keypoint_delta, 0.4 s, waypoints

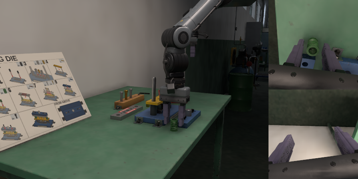R 415 92 1869, 0 100 0, -27 0 -96, 94. L 140 275 887, 0 100 0, -88 0 47, 43. Base. Camera 1160, 0 18 98, 100 0 0

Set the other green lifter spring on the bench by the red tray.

R500500499 L501384524 B500500500
